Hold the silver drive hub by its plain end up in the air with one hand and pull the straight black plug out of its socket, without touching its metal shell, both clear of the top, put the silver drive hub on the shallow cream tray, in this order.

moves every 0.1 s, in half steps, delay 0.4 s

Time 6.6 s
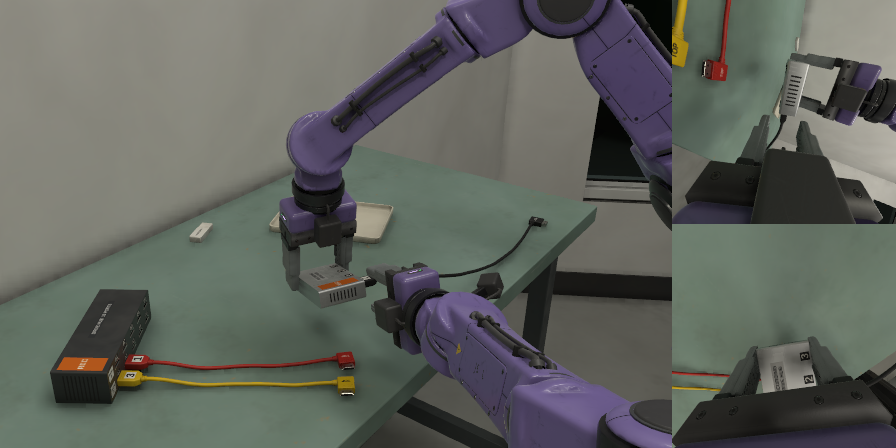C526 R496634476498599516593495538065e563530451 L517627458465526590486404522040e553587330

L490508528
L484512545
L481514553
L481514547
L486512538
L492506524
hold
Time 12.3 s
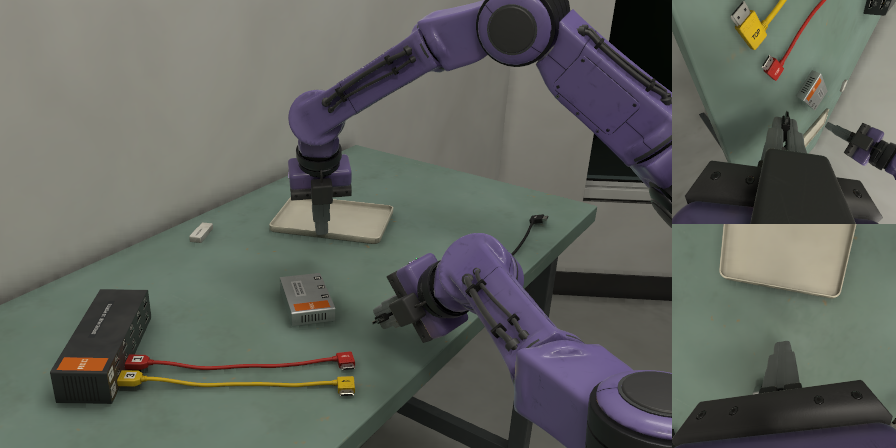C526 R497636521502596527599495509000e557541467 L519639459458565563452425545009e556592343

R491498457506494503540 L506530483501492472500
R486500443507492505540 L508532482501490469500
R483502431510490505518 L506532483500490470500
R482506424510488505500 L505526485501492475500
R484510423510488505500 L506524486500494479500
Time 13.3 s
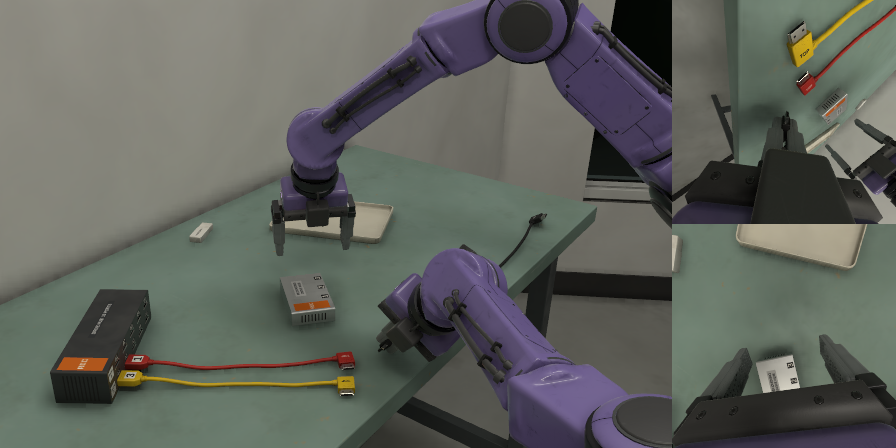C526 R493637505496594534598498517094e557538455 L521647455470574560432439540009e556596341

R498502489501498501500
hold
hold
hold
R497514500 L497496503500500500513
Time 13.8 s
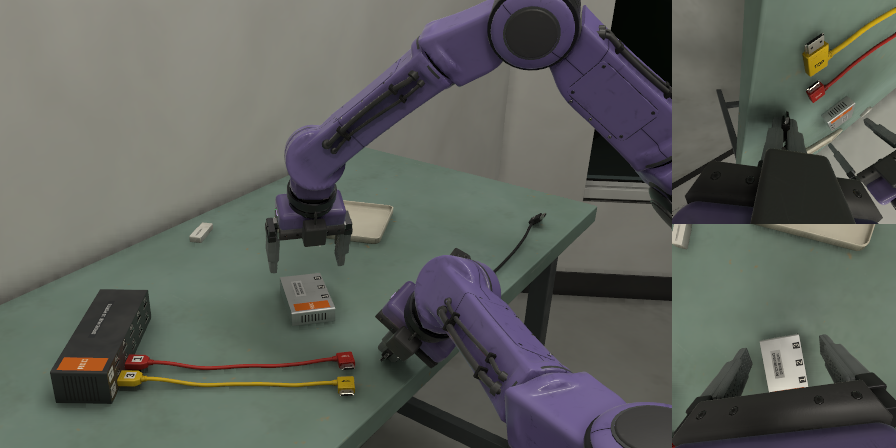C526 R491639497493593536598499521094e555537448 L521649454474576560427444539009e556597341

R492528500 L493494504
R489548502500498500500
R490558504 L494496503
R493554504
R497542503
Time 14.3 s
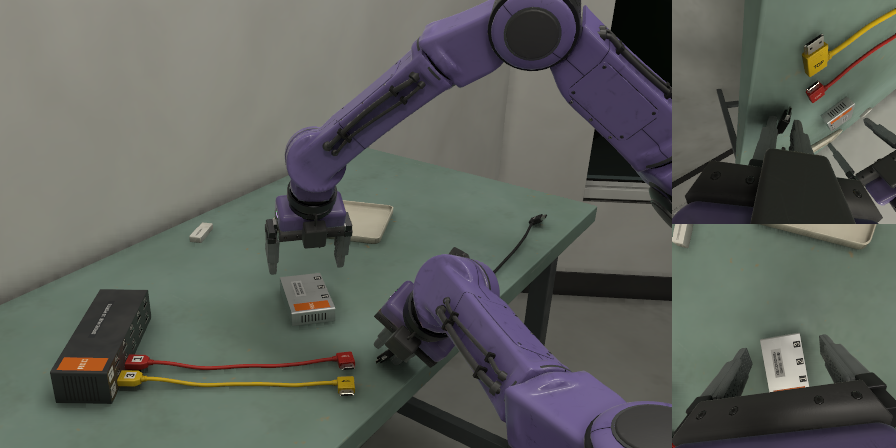C526 R491640497492593537598500521094e555537447 L521649454474576560426445539022e556597341

R500524503
hold
R500504500
hold
hold
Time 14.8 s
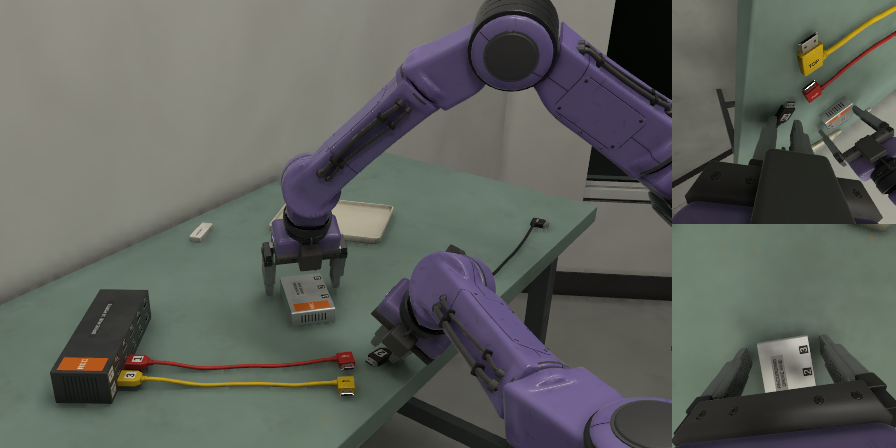C526 R489650497492593537598500522094e551543449 L520648455474576560426445539022e557597341

R500498500500500500460
R500498500500500500460
R500498500500500500460
R500500500500500500490
R500490500500500500490
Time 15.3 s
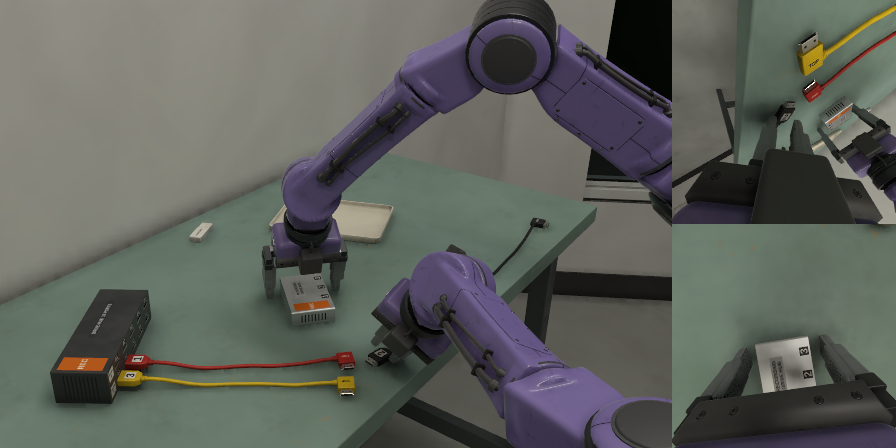C526 R489651497492593537598500522094e550544449 L520648455474576560426445539022e557597341

R500472500500500500490
R502448509500502500500
R507422526500506500500
R517418557500512500500e530468524
R524432592500518500500e522480542
R533460619500522500500e512500557
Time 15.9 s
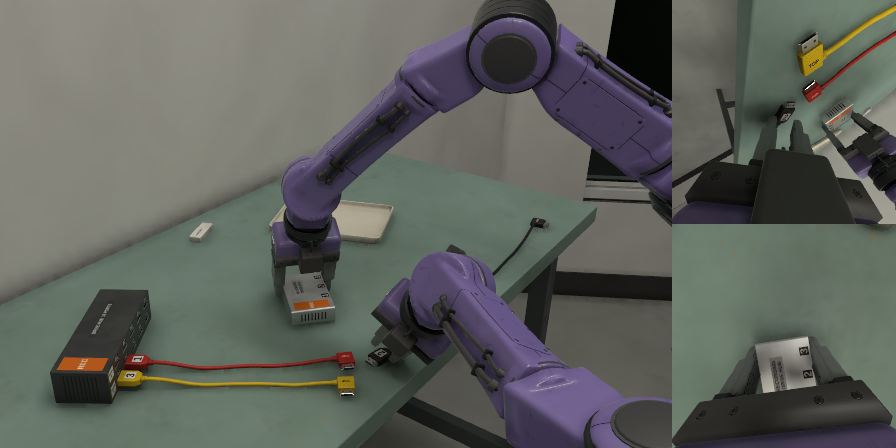C526 R489650498492593537598500522065e551544449 L520648455474576560426445539022e557597341

R537482635500526500500e504516570
R538498642500528500500e500528574
R538502642500528500500
R539504640500526500500
R539504640500526500500
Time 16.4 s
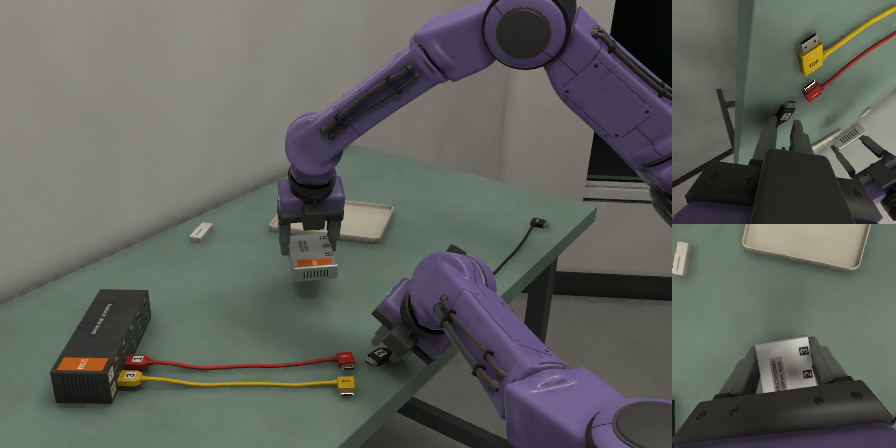C526 R492637509495593537599500514065e555539454 L520648455474576560426445539022e557597341

R539508640500526500500
R538510642501528501500
R538516639503526500500
R535522633503526500500
R532526615501522501500
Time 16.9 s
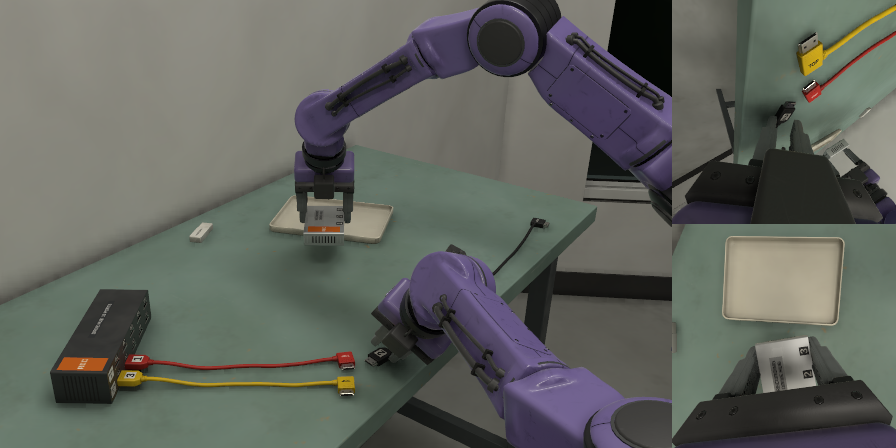C526 R499637537502593537600500496065e555545470 L520648455474576560426445539022e557597341

R524528592501518501500
R520522563501512501500
hold
R505502514
hold
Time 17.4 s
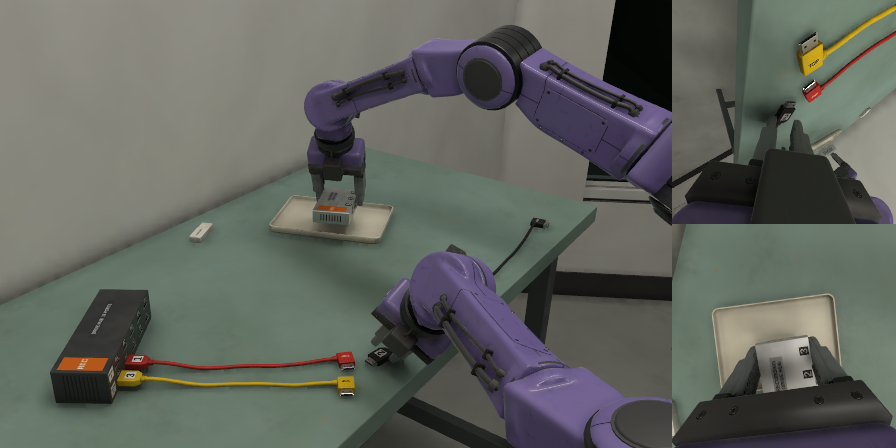C526 R506641563509593536598499479065e556562486 L520648455474576560426445539022e557597341

hold
hold
hold
R500512497 L505494493
R500526497 L506486486
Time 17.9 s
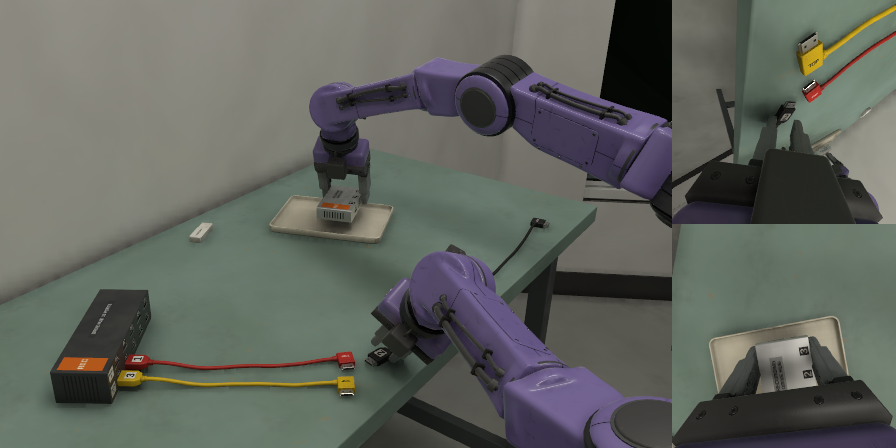C526 R509644571510593536596500473065e558571491 L520648455474576560426445539022e557597341

R500534497 L509472478
R500530497 L513460472
R501520499 L513444467
R500510497500500500517 L516430464
L517422463
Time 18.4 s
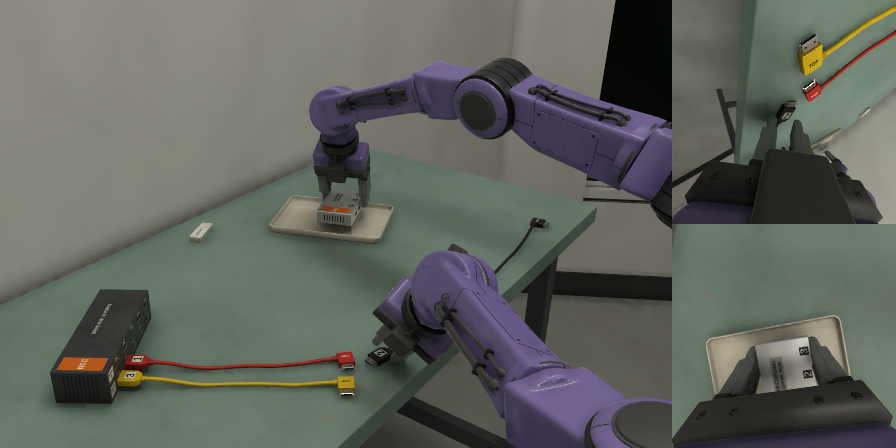C526 R509646571510593536596500473065e557572491 L521647454474576559426445539022e556597341

R500496497 L517418463
R501482499 L516426467
R501464499 L513434472
R505434493 L509448478
R511408485 L506460483
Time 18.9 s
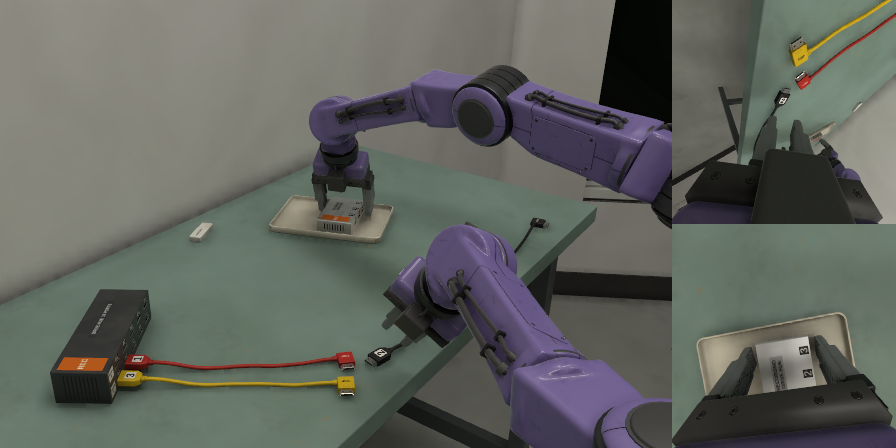C526 R509650571510593536596500473082e557575491 L523636447474576560426445538022e554590333

R520392474 L506474489
R528388466e521388464
R530404467
R527426473
R519456482
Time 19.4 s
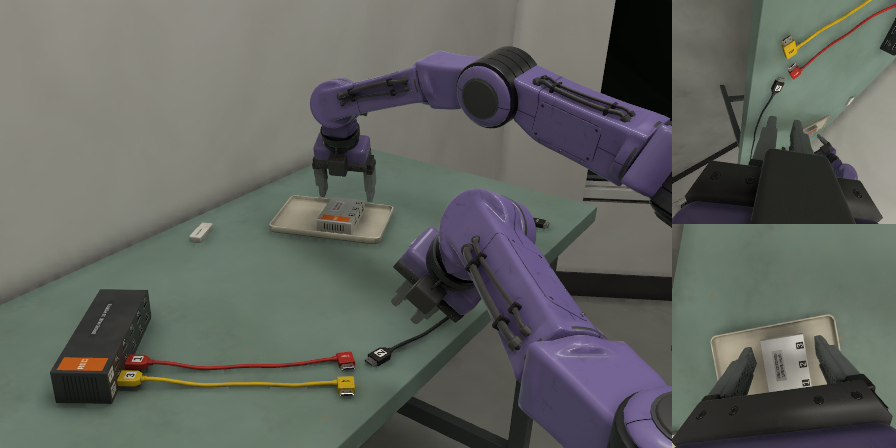C526 R509640570510593536596500473082e558568490 L525624443474576560426445539022e553583327

R510478491
hold
hold
hold
hold
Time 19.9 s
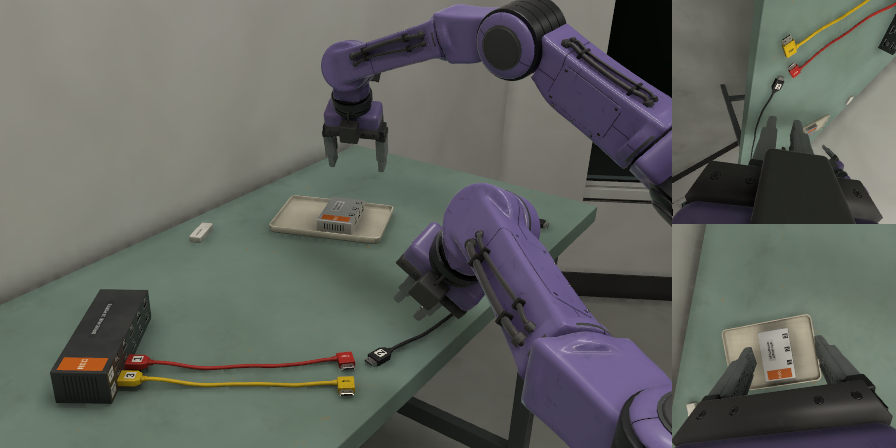C526 R514624564510593536596500474082e562550484 L526623442474576560426445539022e553582326

hold
hold
hold
hold
hold
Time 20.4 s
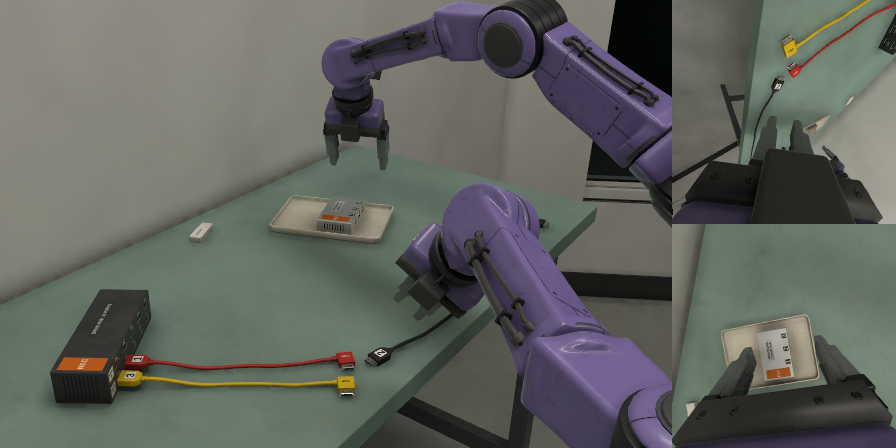C526 R514623564510593536596500473082e562549484 L526623442474576560426445539022e553582326

hold
hold
hold
hold
hold
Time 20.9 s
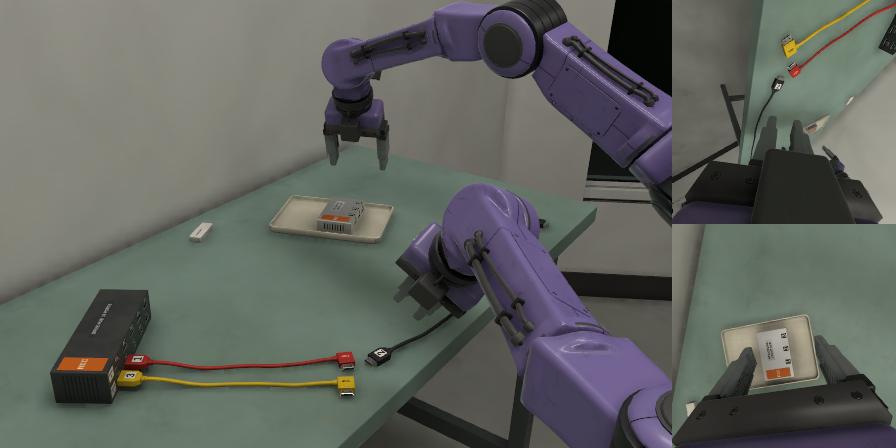C526 R514623564510593536596500473082e562549484 L526623442474576560426445539022e553582326

done
